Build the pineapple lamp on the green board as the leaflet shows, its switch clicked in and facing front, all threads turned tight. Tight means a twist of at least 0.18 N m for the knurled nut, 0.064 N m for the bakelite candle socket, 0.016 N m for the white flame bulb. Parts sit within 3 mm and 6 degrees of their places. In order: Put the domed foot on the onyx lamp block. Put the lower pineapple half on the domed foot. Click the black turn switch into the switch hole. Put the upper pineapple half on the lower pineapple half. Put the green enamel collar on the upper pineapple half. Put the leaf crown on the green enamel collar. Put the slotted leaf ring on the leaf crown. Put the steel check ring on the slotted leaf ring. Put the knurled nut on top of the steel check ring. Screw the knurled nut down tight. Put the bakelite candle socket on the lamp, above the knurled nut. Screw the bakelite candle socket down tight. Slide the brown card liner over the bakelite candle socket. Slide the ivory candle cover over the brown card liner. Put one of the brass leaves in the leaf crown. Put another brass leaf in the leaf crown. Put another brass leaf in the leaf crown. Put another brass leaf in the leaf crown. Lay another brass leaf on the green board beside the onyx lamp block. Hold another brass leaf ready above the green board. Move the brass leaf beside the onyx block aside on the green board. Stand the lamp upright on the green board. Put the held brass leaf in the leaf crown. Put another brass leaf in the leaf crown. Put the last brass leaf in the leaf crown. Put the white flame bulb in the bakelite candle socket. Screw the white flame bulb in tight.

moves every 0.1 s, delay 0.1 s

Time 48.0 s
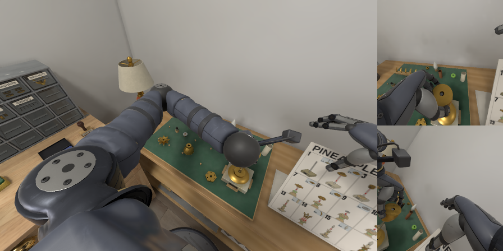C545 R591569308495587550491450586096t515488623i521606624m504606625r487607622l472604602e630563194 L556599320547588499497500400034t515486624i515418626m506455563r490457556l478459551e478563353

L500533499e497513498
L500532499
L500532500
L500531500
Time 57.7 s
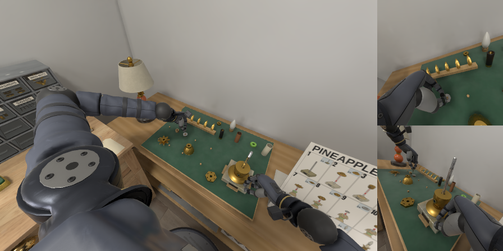C545 R560637305461589522507479598000t515538625i516556625m506543575r490540566l479539560e617597200 L498630379517598495467501406001t516465624i517444625m507455563r490458556l478458551e406556336

L533500471509527517500e531503521
L532500471511527517500
L530500469513527515500
L529500467514527513500
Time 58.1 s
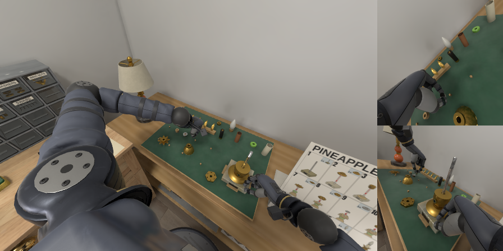C545 R560637305461589522507479598000t515538625i516556625m506543575r490540566l479539560e617597200 L511629367491599508432500426001t516465624i517444625m507455563r490457556l478458551e420557345

L527501465516526512500
L524501464517526511500
L522501462518527509500
L519501462518527507500e531506508
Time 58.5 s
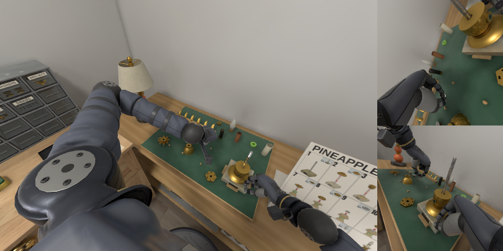C545 R560637305461589522507479598000t515538625i516556625m506543575r490540566l479539560e617597200 L522629353483591538409500459001t516465624i517444625m507455563r490457556l478458551e434560351

L517502461519526505500
L515502460520526503500
L512502459520527500500
L510502460519527498500e520516499
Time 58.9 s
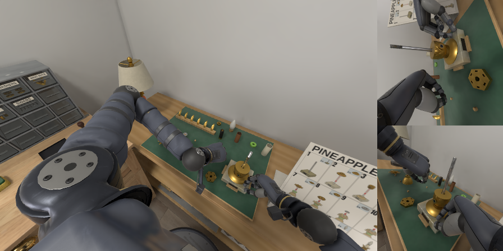C545 R560637305461589522507479598000t515538625i516556625m506543575r490540566l479539560e617597200 L530630337499574567400500498001t516465624i517444625m507455563r490457556l478458551e447565354

L508502460519527497500e516517498
L507502460519527495500e504526493
R501501500 L507503458518526493500e495535488
R500503500 L508503456516524492500e495536487
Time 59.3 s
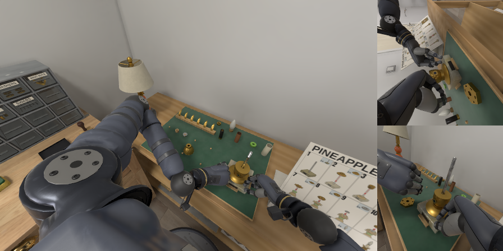C545 R560637305461589522507479598000t515538625i516556625m506543575r490540566l479539560e617597200 L535630320532552579407500538001t516465624i517444625m507455563r490457556l478458551e453574353

R500504499 L511501460512518493500e504531488
R501505499 L515501467508512495500e515525490
R501506500 L517500482504507497500
R501506500t499498500 L517500498
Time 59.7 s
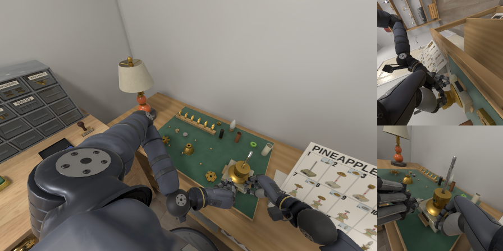C545 R560637305461589522507479597000t516539624i516556625m506543575r490540566l479539560e617597200 L541630304555535576419500559001t516465624i517444625m507455563r490457556l478458551e455587348

L513500507
R500506501t497497500 L508500509
Rt497496501 L504500506
Rt496496501
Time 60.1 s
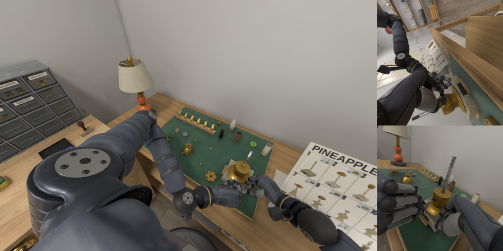C545 R560638305461589522507479597000t517540623i516556625m506543575r490540566l479539560e617597200 L546629306556534576420500559001t516465624i517444625m507455563r490457556l478458551e458587348

hold
Rt495496501 L500501501
Rt495495501
hold
Rt495495501 L500500501
Rt494495502
hold
Rt494494502
Rt494494501
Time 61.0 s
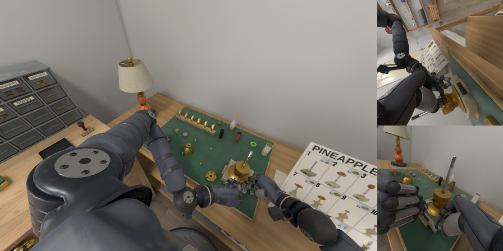C545 R560637305461589522507478597000t516539624i516556625m506543575r490540566l479539560e617597200 L546629306556535575420500559001t516465624i517444625m507455563r490457556l478458551e458587349

Rt494493501
R501507500499500500500 L501500501
hold
Rt494493501 L501501501
L501501501
Rt493492501
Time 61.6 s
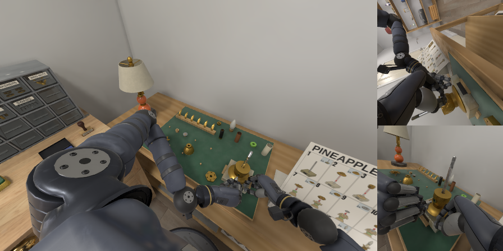C545 R560637305460589522507479598000t516539624i516556625m506543575r490540566l479539560e617597201 L546629306556535575420500559001t516465624i517444625m507455563r490457556l478458551e458587348

hold
L501500502500501500500t503479492i503520492
Rt493492501 L503499504500502501500t503476490i504523490
L504499505499503501500t503475489i504524489
L504499505i505525489
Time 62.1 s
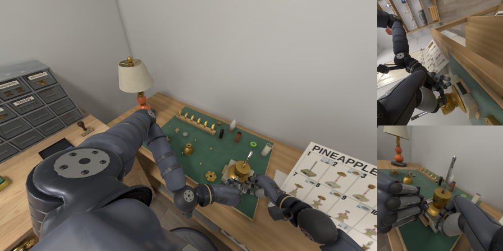C545 R560637305460589522507479597000t515539624i516556625m506543575r490540566l479539560e617597201 L547629307557535575420500561001t516465624i516444625m507455563r490457556l478458551e458586349

Rt493491501 L503500505499501501500t503476490i505525488
L504500506
Rt493491502
L502500502
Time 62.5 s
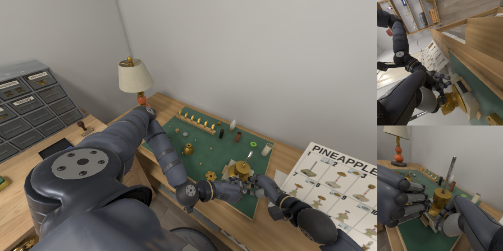C545 R560637305460589522507479597000t515538624i516556625m506543575r490540566l479539560e617597200 L548629309558536573422500562000t517464624i516443626m507455563r490457556l478458551e457583350

hold
hold
hold
R502511500t493491501 L503501501500496500500e509503499
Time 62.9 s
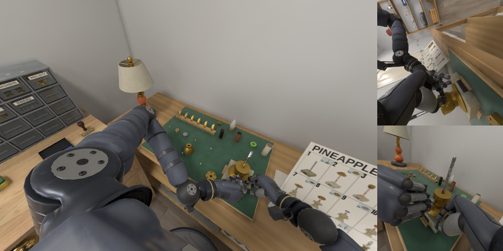C545 R560637305460589522507479597000t515538624i516556625m506543575r490540566l479539560e617597201 L549629309558536573422500562000t517464624i516443626m507455563r490457556l478458551e457583350

R502515500 L506501502500493500500
R502515500 L508501504500495500500
Rt492490502 L507501508
Rt491489502 L506500510t501477490i505526488
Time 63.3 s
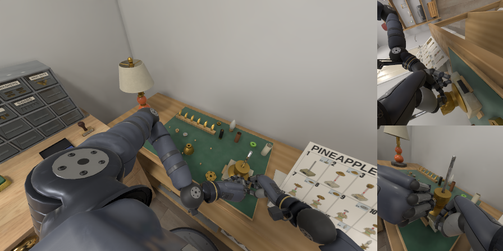C545 R560638306460589523507478597000t517539623i516556625m506543575r490540566l479539560e617597201 L551630311553536577418500557000t517464624i516443626m507455563r490457556l478458551e461585350

Rt490489502 L506500511
L507500513
R502514501 L508500514
Rt491487502 L507501514
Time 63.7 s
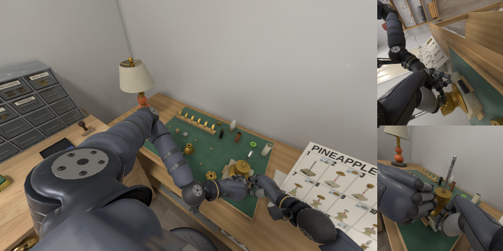C545 R561638306460589523507478597000t516540623i516556625m506543575r490540566l479539560e618597202 L552629312553537576418500558000t518463623i516443626m507455563r490457556l478458551e462584351

R502513501
R502510501 L503501509
R503505500t490486503 L500500505
R503496497 L498500501
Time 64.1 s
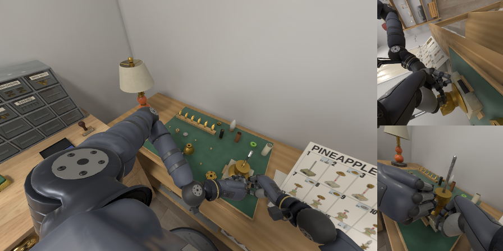C545 R561638306460589522507478597000t515540623i516556625m506543575r490540566l479539560e618597201 L551629311553537576418500557000t518463623i516443626m507455563r490457556l478458551e461584350

R504488494t491486502 L497500498e502502499
R502489494t496493501 L498500497e503500500
Rt506506499
Rt508510499 Lt502476491
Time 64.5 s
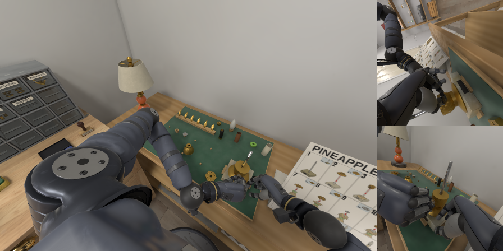C545 R561634303461589522507479598007t507527626i516556625m506543575r490540566l479539560e618595199 L550629310553536577418500557000t517463623i516443626m507455563r490457556l478458551e461585349

L498500499
Rt503505499
hold
Rt501500499i500501500 Lt502477490i504524489
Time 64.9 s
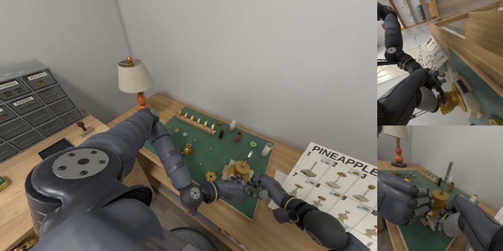C545 R561634303461589522507479598000t515537624i516556625m506543575r490540566l479539560e618595198 L550629310553536577418500557000t516464624i516443626m507455563r490457556l478458551e461585349

R500496499t501491500i499510500 Lt501488496i502512496
R500490497t500487500i499513500 Lt500501500i499500500
R503479495 Lt500502500i499499500
R508467494501500498500 Lt500503500i500498500
R514457497504499495500 L497500495t500503500i500497500
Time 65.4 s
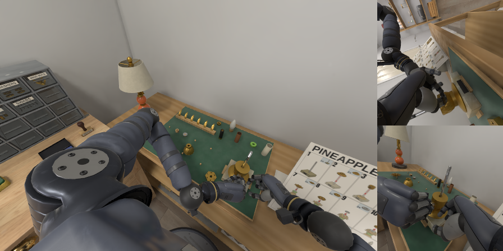C545 R561629302461589522507479598013t515527624i515567625m506543575r490540566l479539560e620593198 L550629310553536577418500557003t516466625i516441626m507455563r490457556l478458551e461585349

R520451500506498491500t500499500e514470497 L493500489t500508500i499491499m500501503r500502502l500501502
R524448504508498488500e514468497 L486500483t499515500i499484499r500501504l500501503
R526448506509499487500 L478500478t499512500m500501507r500502507l501503504
R527449507510499488500 L474499489i500492500m500500505l501501505
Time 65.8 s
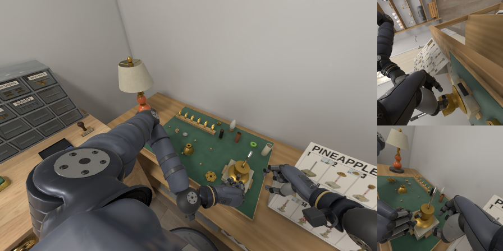C545 R570609302472591529502470595016t515525624i515569625m506543575r490540566l479539560e625581196 L547629305553536577418500557015t516474625i515432626m507456565r490458558l478459553e461588348

R528450506510499488500 L474498511i500498500m500500506r500500503
R527452507510500489500 L478497535m500500504r500500502l500500503e448474505
R525455507510500490500 L481497552m500501503r500500502
R521462506507500493500 L484497562l500500502
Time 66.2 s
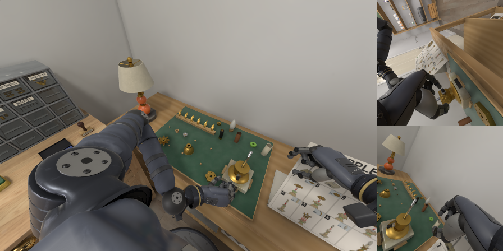C545 R583587305488590542495457590016t515525624i515569625m506543575r490540566l479539560e628570194 L536629309553536577418500557026t515481624i515425625m507456572r490459563l479461557e447584348

R518469505504500496500 L486497565r500500502
R513478504503500498500 L487496563496497503500r500501501
R508486502 L489496558490492507500r500501501e474468494
R505493501 L492494547484487509500e489472499
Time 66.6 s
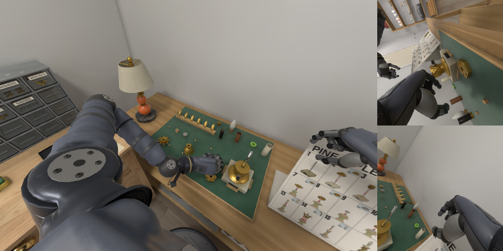C545 R591573308494587549491450586016t515525624i515569625m506543575r490540566l479539560e629565193 L529627336551539577417499555026t515482624i515425625m507457574r490459566l478461559e424567346

L495494536479483510500e501476503
L495495530476481511500e505474506
L494495529474481510500
L491494529472480508500
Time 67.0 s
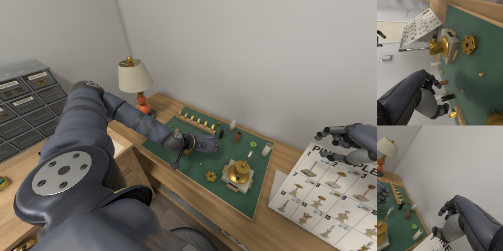C545 R592571308494587550491450586016t515525624i515569625m506543575r490540566l479539560e629564193 L525626353526566570406500535026t515482624i515425625m507457574r490460566l478461559e422555346

L488495528472480506500
L486495526472481504500
L482494521473481502500
L478493515473481500500e484495491
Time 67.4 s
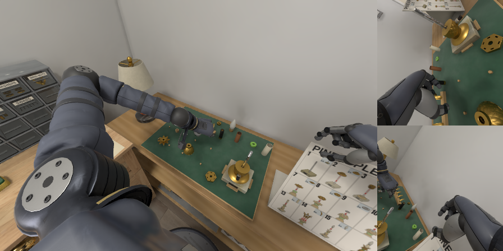C545 R592571308494587550491450586016t515525624i515569625m506543575r490540566l479539560e629564193 L520624365503591541400500507026t515482624i515425625m507457574r490460566l478461559e423544347

Re500496500 L475494505472481497500e475511486
L472495496471480495500e471520483
L471498490473481494500e469520480
L473502488477484494500
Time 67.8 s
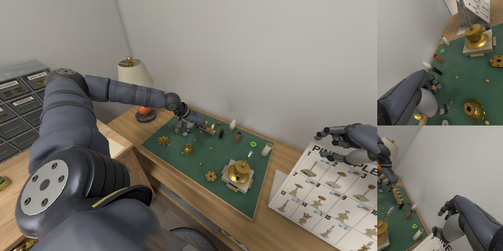C545 R592571308494587550491450586016t515525624i515569625m506543575r490540566l479539560e629563193 L509622366500600501402501478026t515482624i515425625m507457574r490460566l478461559e413547341

L479511487484489495500
L486518487491493497500
L494519491496497499500
L499514495
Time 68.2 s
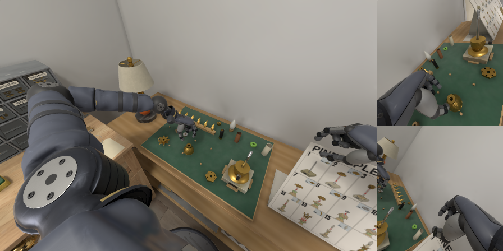C545 R592571308494587550491450586016t515525624i515569625m506543575r490540566l479539560e630563193 L500626360510597477408500460026t515482624i515425625m507457574r490460566l478461559e404552334

L501507498
hold
hold
hold
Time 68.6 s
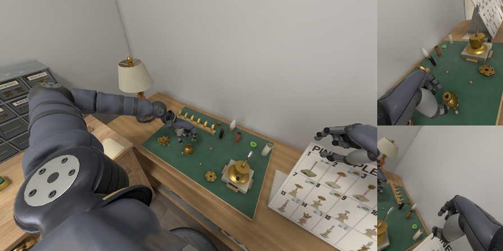C545 R592571308494587550491450586016t515525624i515569625m506543575r490540566l479539560e629563193 L500630359510597476408500460026t515482624i515425625m507457574r490460566l478461559e405552334

hold
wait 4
L501503499t500499500i500501500
L502507497t500493499i501507499r500500499
L502512496t500497500i500503500r500499500
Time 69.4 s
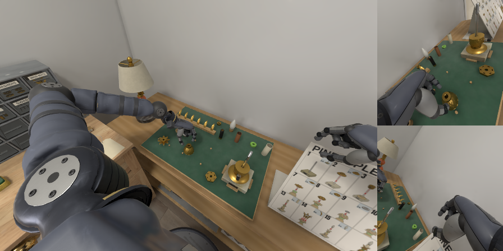C545 R592571308494587550491450586016t515525624i515569625m506543575r490540566l479539560e629563193 L500631358510597476408500460025t515481624i515425625m507457574r490460566l478461559e405552335

L502514496t500492499i500508499r500500499l501500499
L501512497t500501500i500499500r500500501l501500500
L501507498i500498500
L500503500
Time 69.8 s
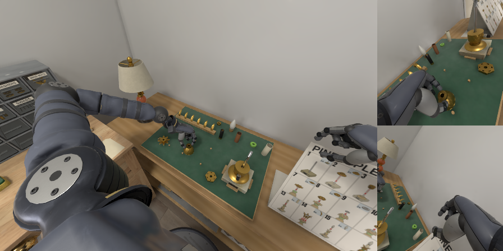C545 R592571308494587550491450586016t515525624i515569625m506543575r490540566l479539560e629563193 L501636357510597476408499460017t515476624i515430625m507457574r490460566l479461559e407553336

L500501500
L500500500
hold
Lt500496500i500503500
Lt500489500i500510500
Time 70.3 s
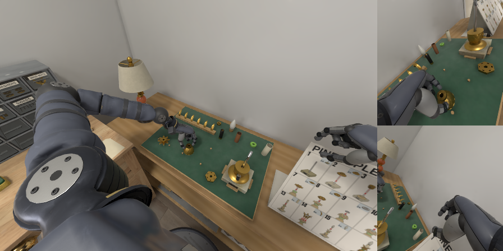C545 R592571308494587550491450586016t515525624i515569625m506543575r490540566l479539560e629563193 L501636357510597476408500460021t515478624i515428625m507457574r490460566l479461559e407553337

Lt500489500i500510500
Lt500499500i500503500
Lt500496498i501505498m500500499r500500498l500500499
Lt501489496i502511496m500500497r500500497l500500497
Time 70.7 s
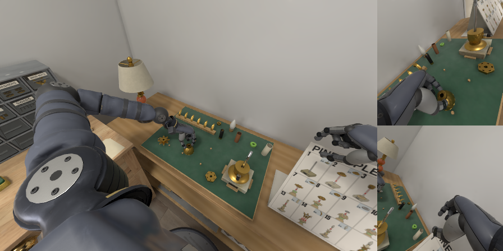C545 R592571308494587550491450586016t515525624i515569625m506543575r490540566l479539560e629563193 L501636357510597476408500460012t515472625i515433626m507457574r490460566l479461559e407553337

Lt501484495i502514495r500500497
Li502513496m500500497r500500497l501500497
Lt502484496i502514496m500500497r500500497
Lt502485496m500500497r500500497l500500498
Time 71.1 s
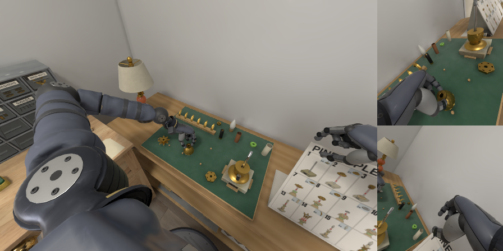C545 R592571308494587550491450586016t515525624i515569625m506543575r490540566l479539560e629563193 L501636357510597476408500460010t515471624i516435625m507457570r490460562l479460556e407553337

L500498500m500500497r500500497l500500498
L500493500m500500497l500500498
L501484499t501488497i501512497m500500497r500499497l500499498
L505471496t501493498i500507498m500500497l500499498
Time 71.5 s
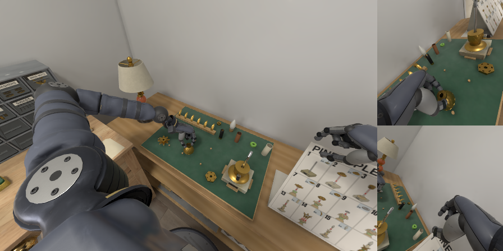C546 R592571308494587550491450586016t515525624i515569625m506543575r490540566l479539560e629563193 L501634357510597476408500460010t515471624i516434625m507457566r490460559l479460553e407553336

L511459492t501495499i500505499m500499498
L521453486t501493498i501507498r500499499l500499499
L531453480t501491498i501509498m500499499l500499499
L538456476t501489497i502511497r499499499
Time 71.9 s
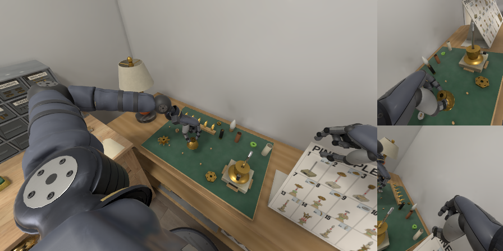C545 R592571308494587550491450586016t515525624i515569625m506543575r490540566l479539560e630563193 L508617352510597477408500460011t515471624i515434625m507456564r490459557l478459552e405551335

L541460473t501487497i502513497r499499499
L542463472t501486496i502514496
L543464471t501485496i502515496r500499499
L543464471t501484495i502516495
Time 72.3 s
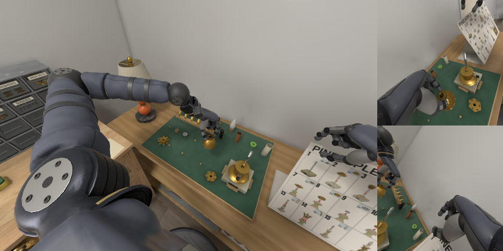C545 R592571308494587550491450586016t515525624i515569625m506543575r490540566l479539560e629563193 L526600341510597477408499460011t515471624i515434625m507455563r490458556l478458551e416546343

L543465471e546475518
L542466472499500499500e547471513
L541468473
L536474476
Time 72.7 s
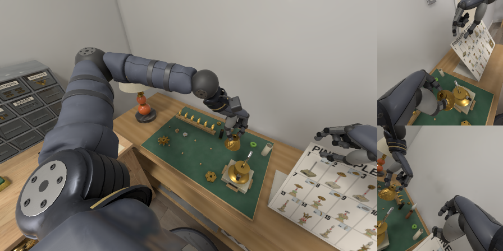C545 R592571308494587550491450586016t515525624i515569625m506543575r490540566l479539560e629563193 L544585329510597476408500460010t515470624i515434625m507455563r490457556l478458551e436535351

L530484480
L521497487
L512509492
L504513496
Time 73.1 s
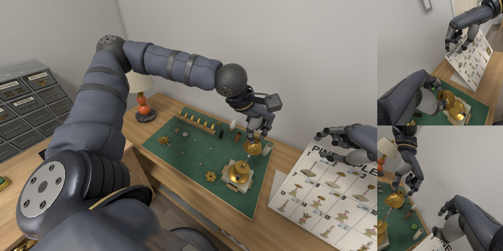C545 R592571308494587550491450586016t515525624i515569625m506543575r490540566l479539560e629563193 L556580321510597476408500460010t515470624i515434625m507455563r490457556l478458551e452529353

L500511499
L499506500e501499499
L500502500
hold
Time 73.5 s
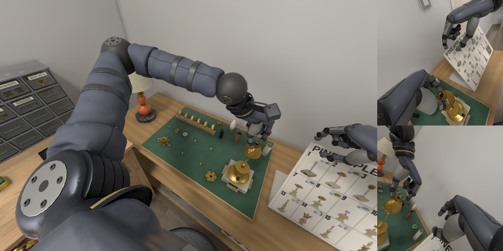C545 R592571308494587550491450586016t515525624i515569625m506543575r490540566l479539560e629563193 L556584320510596476408500460010t515470624i515434625m507455563r490457556l478458551e454530353

hold
hold
hold
hold
hold
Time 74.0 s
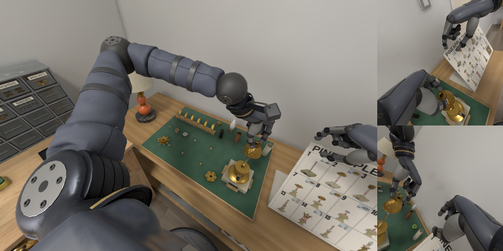C545 R592571308494587550491450586016t515525624i515569625m506543575r490540566l479539560e629563193 L557584320510596476408500460010t515470624i515434625m507455563r490457556l478458551e454529353

hold
L500501500501500500500
L501502501502500500500
L501504501
L500505500
